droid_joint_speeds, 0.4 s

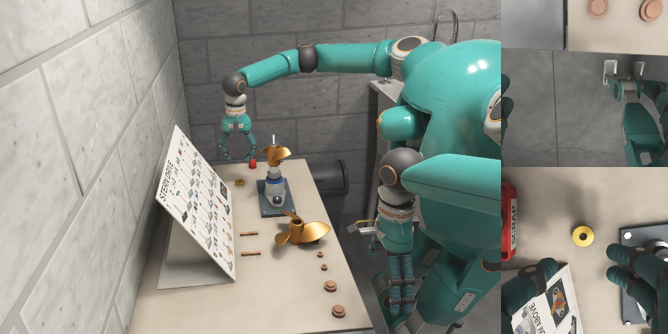R joints 82 58 -68 82 87 -86 -135, 545 -250 904, 1 1 -100, -100 7 -1, 44, tips 0 -33 145, 12 27 146, -12 28 146. L joints 54 97 -52 143 -94 75 -27, 276 307 907, 0 0 -100, 0 -100 0, 126, tips 0 75 145, 12 -74 147, -12 -74 147. Torso joints 472. Base. Camera 535 842 1453, -2 -88 -47, -100 5 -5

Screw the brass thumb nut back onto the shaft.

[-0.15, -0.08, -0.04, -0.06, -0.12, 0.17, -0.22, 0.68, 0.000, 0.005, -0.001, 0.000, 0.001, -0.001, 0.000, 0.001, 0.000, 0.00, 0.00, 0.00, 0.00, 0.00, 0.00, 0.00, 0.00, 0.000, 0.000, 0.000, 0.000, 0.000, 0.000, 0.000, 0.000, 0.000, 0.000, 0.000, 0.000, 0.000]
